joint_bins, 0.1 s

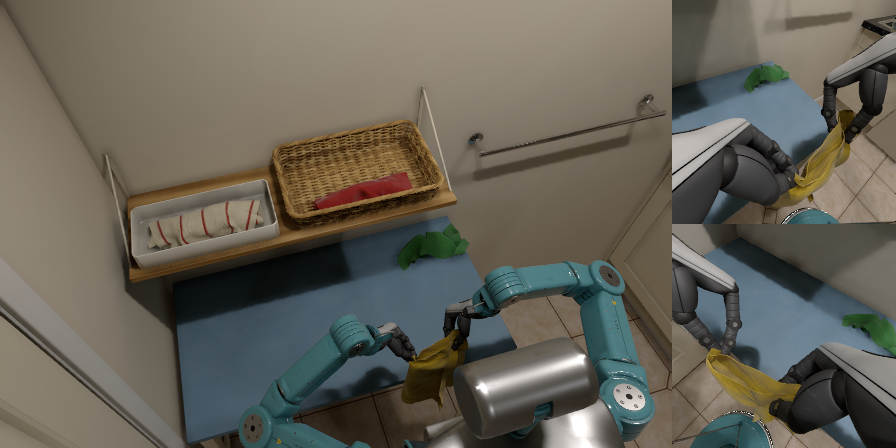R joints 91 31 -63 126 91 -93 95, 343 -26 246, -54 29 -79, 84 18 -50, 0, tips 16 43 122, 23 55 126, 6 53 125. L joints 64 45 -36 134 91 -89 79, 344 86 245, -53 -50 -69, -85 31 43, 0, tips 16 -48 122, 22 -55 126, 6 -51 124. Torso joints 250. Base. Camera -85 346 1386, 60 -14 -79, -27 -96 -3

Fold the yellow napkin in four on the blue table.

127 128 126 126 123 129 126 0 128 128 128 128 128 128 128 128 128 127 127 126 125 125 129 124 0 128 128 128 128 128 128 128 128 128 128 128 128 128
